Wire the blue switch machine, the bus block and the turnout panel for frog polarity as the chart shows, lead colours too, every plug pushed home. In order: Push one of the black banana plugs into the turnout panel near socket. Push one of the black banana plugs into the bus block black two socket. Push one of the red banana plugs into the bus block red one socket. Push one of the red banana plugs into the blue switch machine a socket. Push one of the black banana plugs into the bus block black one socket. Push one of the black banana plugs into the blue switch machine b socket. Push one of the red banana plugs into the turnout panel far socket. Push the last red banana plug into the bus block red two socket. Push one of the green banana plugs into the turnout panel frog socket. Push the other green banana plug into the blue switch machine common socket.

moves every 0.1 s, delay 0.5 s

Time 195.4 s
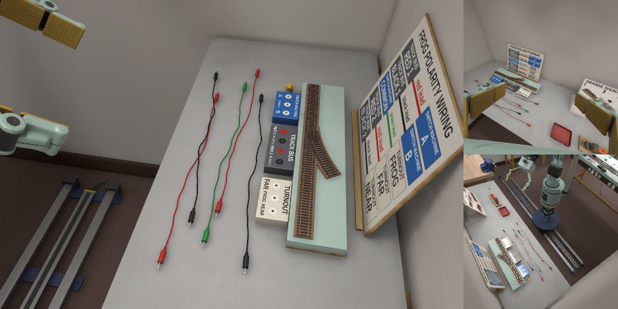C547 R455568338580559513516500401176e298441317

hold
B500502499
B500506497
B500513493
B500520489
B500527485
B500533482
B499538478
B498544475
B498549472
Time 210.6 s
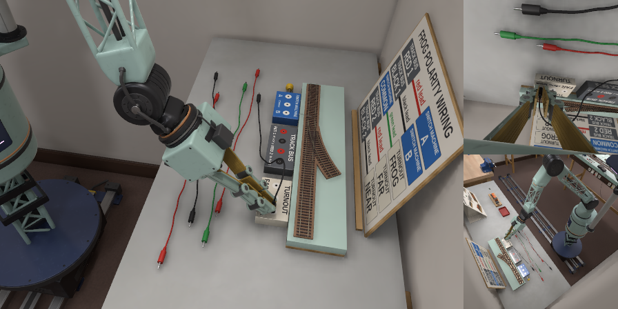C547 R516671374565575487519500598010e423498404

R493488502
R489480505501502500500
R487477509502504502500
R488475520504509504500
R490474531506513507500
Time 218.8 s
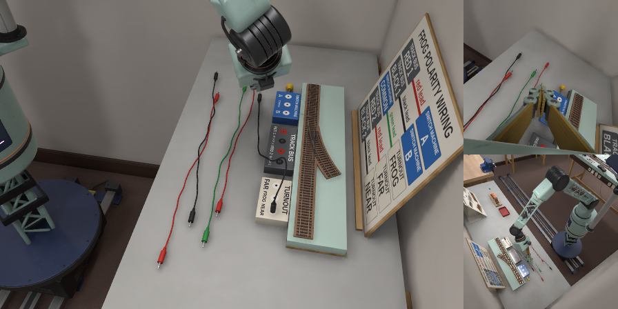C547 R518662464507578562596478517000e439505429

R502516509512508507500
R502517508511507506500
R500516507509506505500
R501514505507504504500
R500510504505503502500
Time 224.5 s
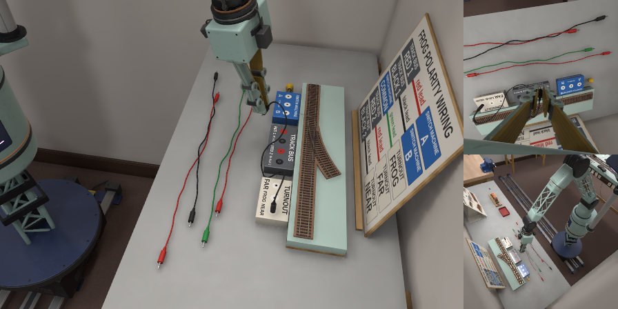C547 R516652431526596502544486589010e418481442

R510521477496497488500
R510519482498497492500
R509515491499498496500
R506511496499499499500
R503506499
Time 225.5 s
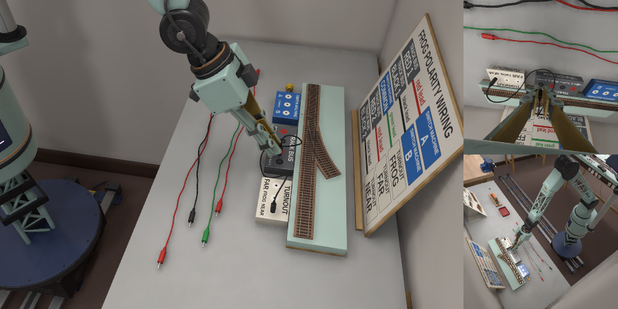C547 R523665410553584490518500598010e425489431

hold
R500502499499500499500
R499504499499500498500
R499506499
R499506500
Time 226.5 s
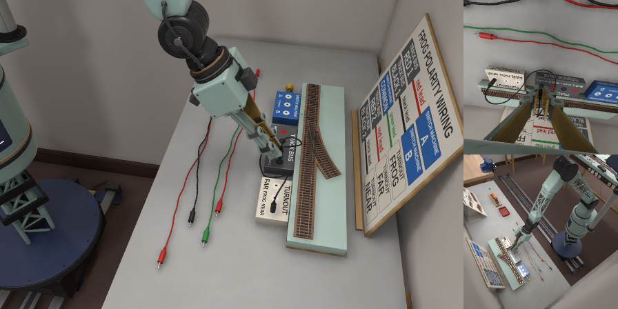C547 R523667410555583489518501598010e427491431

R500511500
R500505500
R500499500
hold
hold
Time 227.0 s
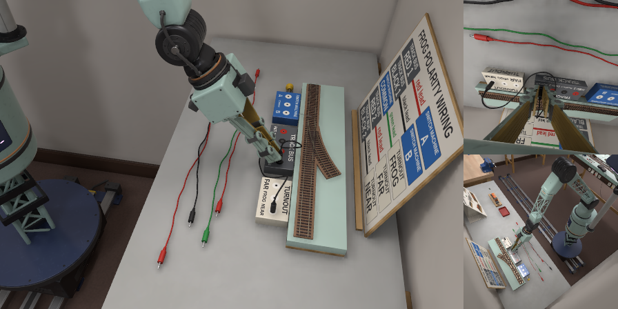C547 R523670410556582489518500598010e429493430

hold
R500499500500500500513
hold
hold
hold
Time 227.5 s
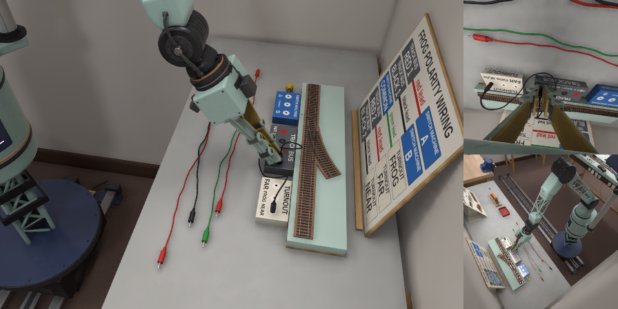C547 R523671410554583490518500598010e429494430

hold
hold
R498496500
R495490501
R491481501499499501500
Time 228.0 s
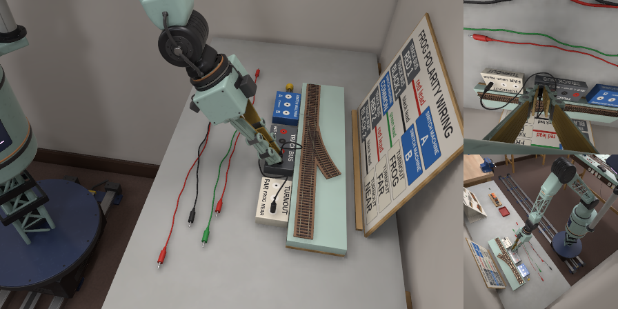C547 R523671410555583489518500598020e429494430

R488475500498497502500
R484473498497495506500
R481472493496493512500
R481475490495493517500
R482480487495493519500
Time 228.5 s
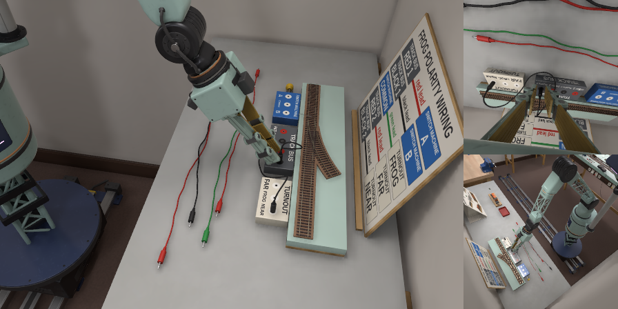C547 R522669410555583489518501598024e428492431

R485488486493492518500
R488493486492490515500
R489496487491488513500
R490498489490487513500
R491500489489486512500
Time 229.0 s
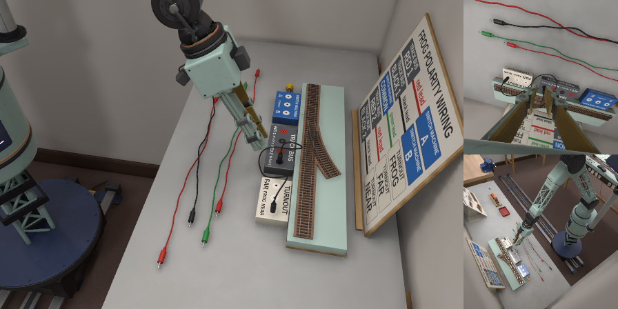C547 R513655407542590489507509599024e416481433

R492501490489487512500
R492502490490487512500
R493503490489487513500
R492505490489487513500
R493504491489488513500
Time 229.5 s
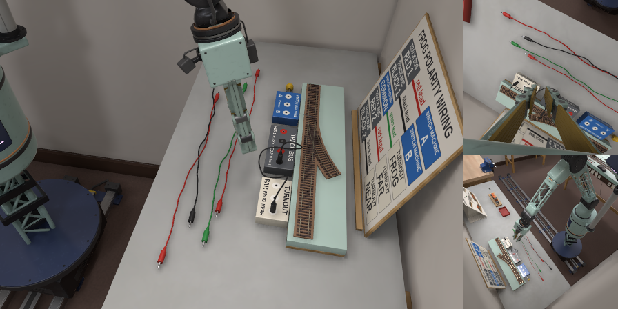C547 R507652401522596482483522596024e415479434

R493505491489488513500
R494507491489488513500
R494508491489488513500
R494508492488488513500
R494509492488488513500
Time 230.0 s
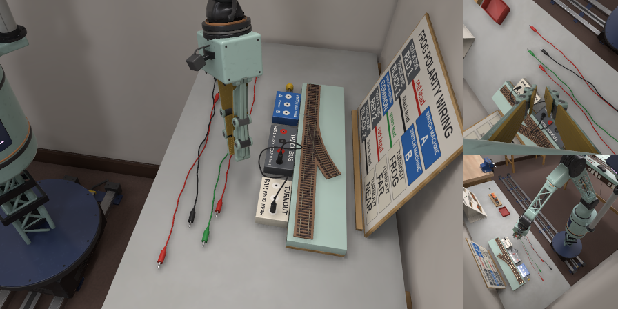C547 R502653396508595469455531584024e420483437

R495509492488489513500
R495510492488489514500
R495511492488489514500
R495512493488489514500
R495512493488489514500
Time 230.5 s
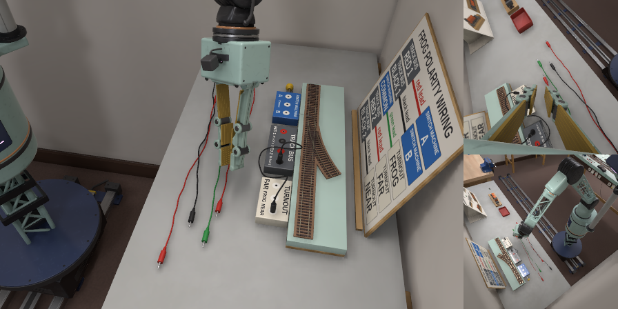C547 R499657392496589454431531565024e428490441

R495514493488490514500
R495515493489490514500
R495515494489490514500
R496514495490491513500
R497514497491493510500
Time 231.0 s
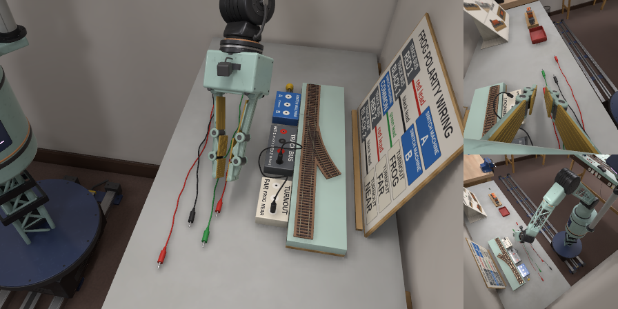C547 R496662388487576437413522545024e438500447

R498512497493494508500
R498510498495496506500
R499509497497498504500
R499508498
hold
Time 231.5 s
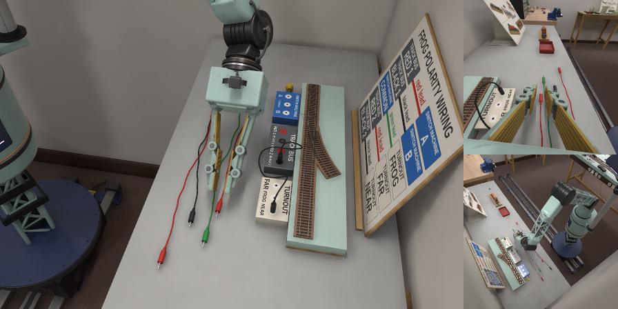C547 R494669384482561423404506527024e448514452

R500501500
hold
R500501500
hold
hold
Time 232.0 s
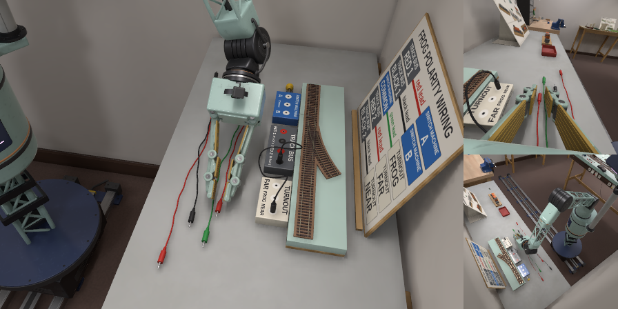C547 R493673383482554418402500522024e454522454

R500506500500499500492
R500512500
R500514500
R499510500
R499506500
R500504500
hold
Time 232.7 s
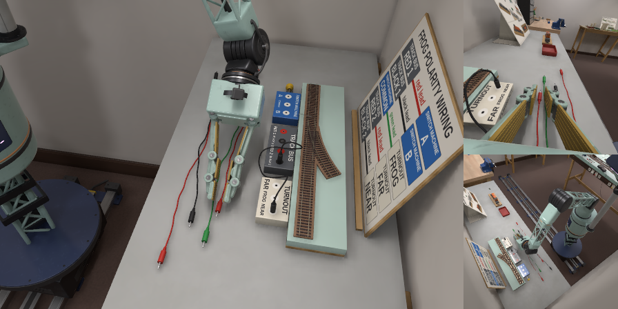C547 R493675383482555418402500521017e454523454

R500503500501500500485
hold
hold
hold
hold
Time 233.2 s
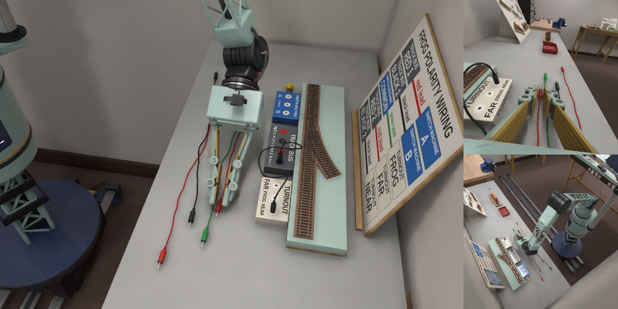C547 R493678383482554418402500521016e456527454

hold
hold
hold
R501497500
R501491500501500498500
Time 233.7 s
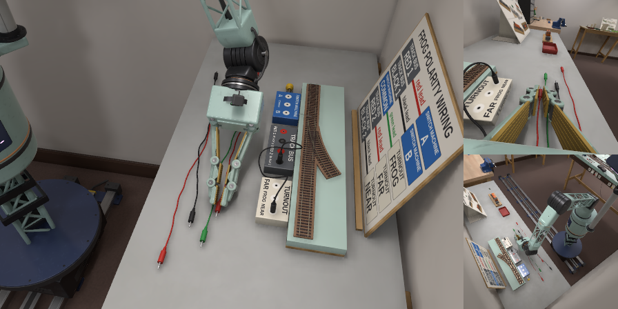C547 R493678383482554418402499521011e456527454

R501483501502502496500
R501478503505505493500
R502478506508508490500
R503479508510511488500
R504481509511512487500
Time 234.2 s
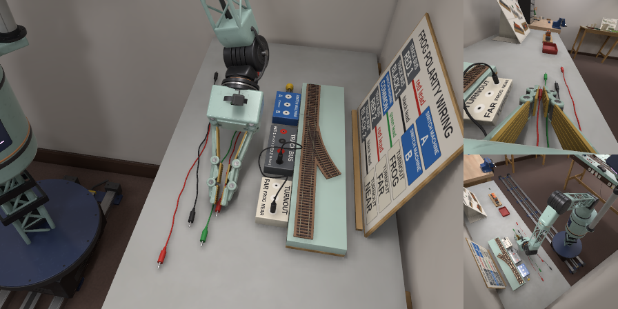C547 R493678383482554418402499521010e456526454

R504483511512512487500
R505485512513511487500
R506486513513511487500
R505487514513512487500
R505488515513512487500
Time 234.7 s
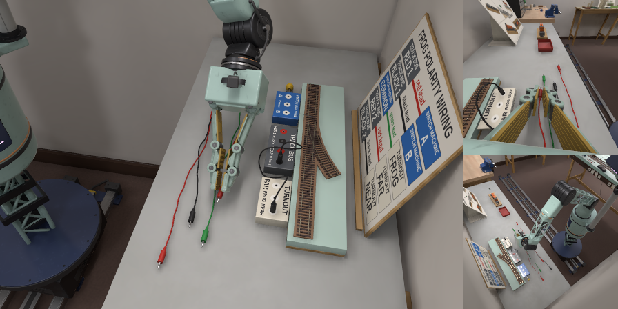C547 R494667386483565426406513533010e448513452

R506490515513512487500
R506490515513512488500
R506492516513513488500
R506492517512513488500
R506493517512513488500
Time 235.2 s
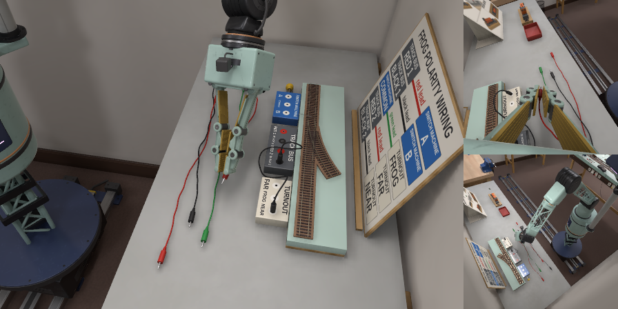C547 R497660393487582444420524555010e437499447

R507493517513512488500
R508494518513513488500
R508496519513513488500
R508497520512513488500
R508498520512514488500
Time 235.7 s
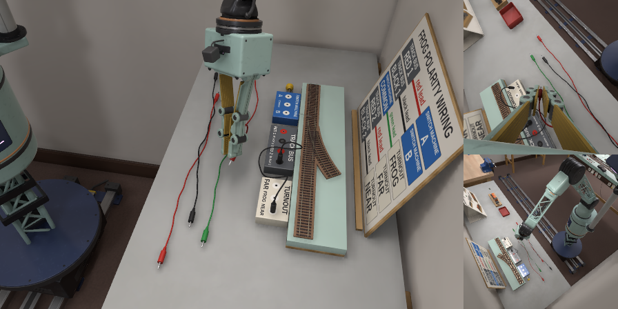C547 R500655401496593463440528575010e427489443

R509498521512514489500
R510499521512514489500
R512500522511514489500
R512502522511515489500
R513503523510515490500
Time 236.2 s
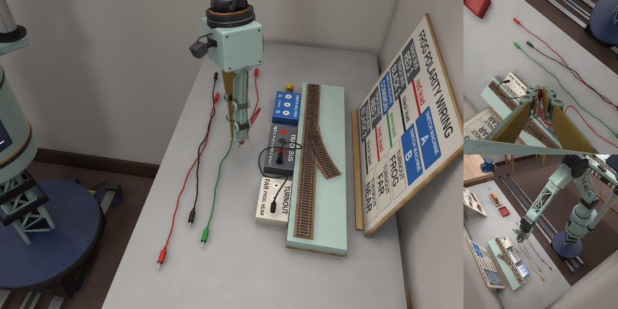C547 R504653410510598480466522591010e420482441

R515505524510515489500
R518508527507513487500
R521512528504511485500
R524517526501507484500
R525520521498504485500
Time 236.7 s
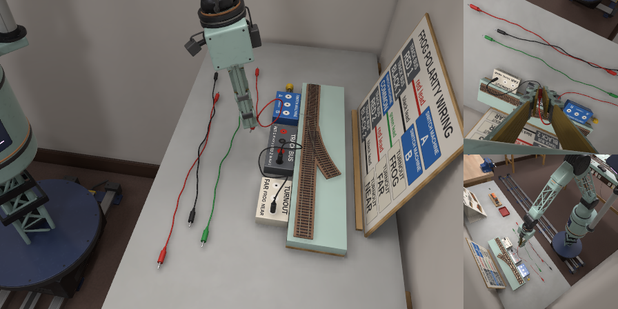C547 R510653421524597493495509599010e416479440

R524520515498504488500
R521517510498504492500
R515514503
R509509501500500498500
R504504500
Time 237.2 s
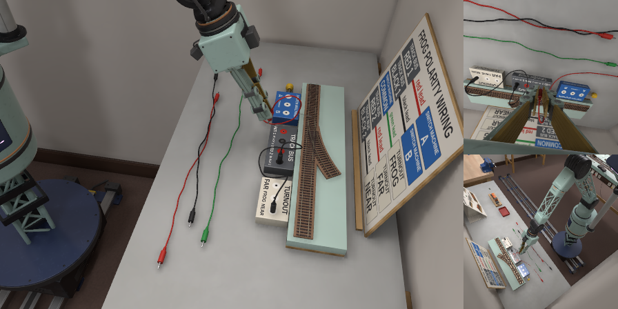C547 R520659433545589494514500599010e420481445

R502503500
hold
hold
hold
R499502501
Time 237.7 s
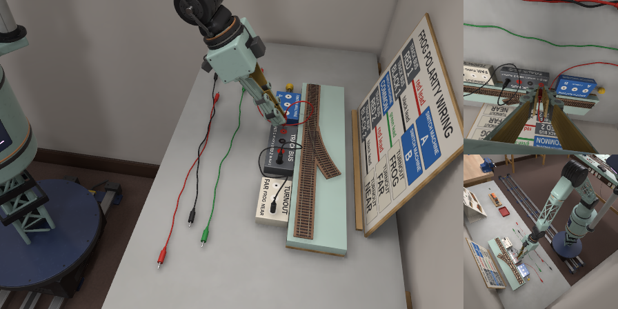C547 R528665436553584490519500598010e428489449

R499504501
R499506500
R500506500
R500507500
R500508500
R500511500
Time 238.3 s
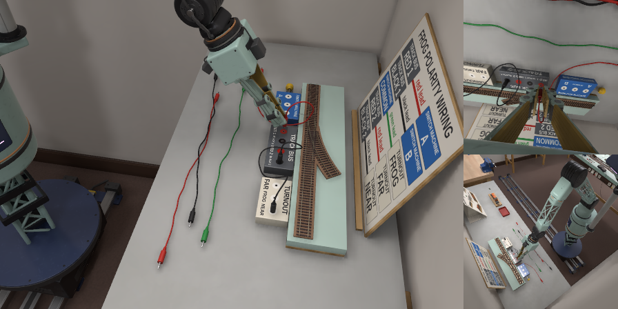C547 R528666436553584490518500598010e429490449

R500512500500500499500
R500511500
R500511500
R500505501
R499500501
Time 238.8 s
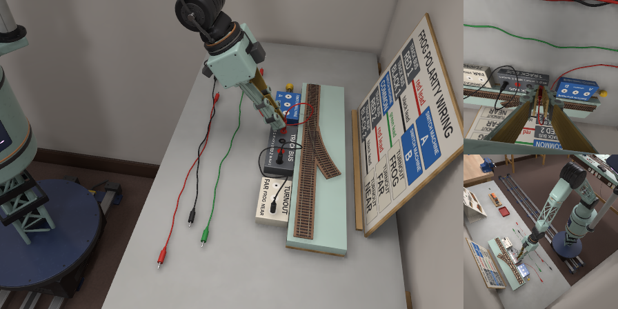C547 R528669436553584490518500598010e431492449

R499499501
hold
hold
R500499500500500501513
hold
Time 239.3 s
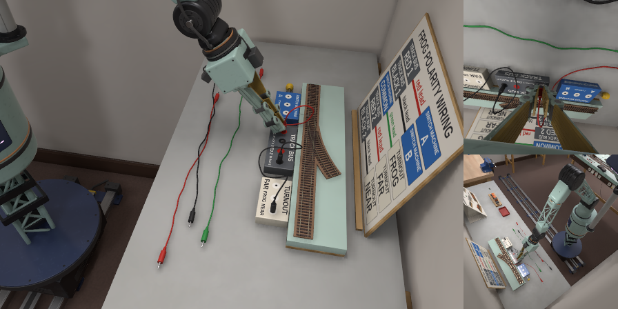C547 R528671436555583490519500598010e433494449

hold
hold
R498496501
R495490501
R492481503501501500500
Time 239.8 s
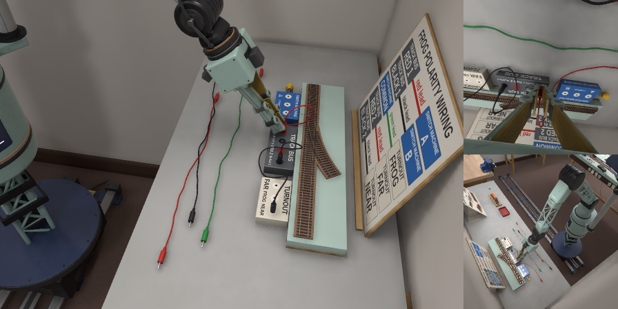C547 R528671436553584490519500598011e432494449

R489475506503503501500
R488472513506505504500
R489469522510506509500
R492472528513506512500
R494479531515507513500
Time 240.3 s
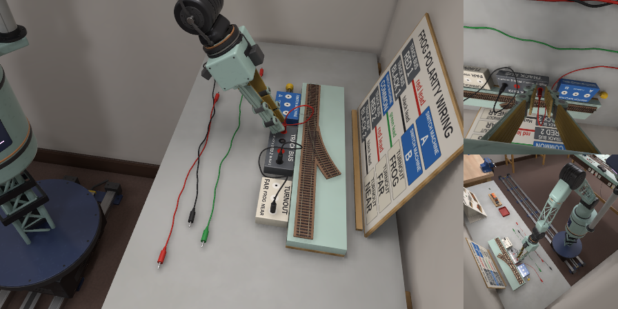C547 R527669437553584490519499598024e431492449

R497486531515508512500
R500491530515511510500
R500493528515513508500
R500496527515514507500
R500498527515514507500
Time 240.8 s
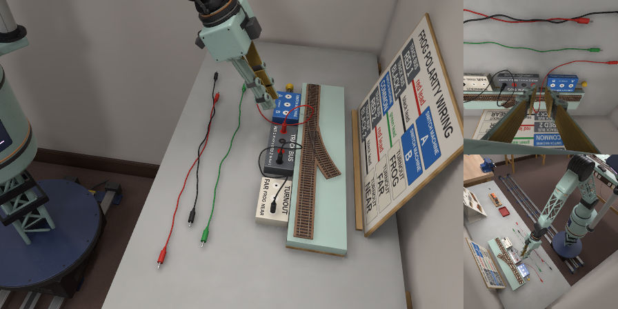C547 R521655445545589497528489596024e419481452

R500500527515513507500
R501501526515513507500
R501503526515513507500
R502503525515513508500
R501505525515513508500
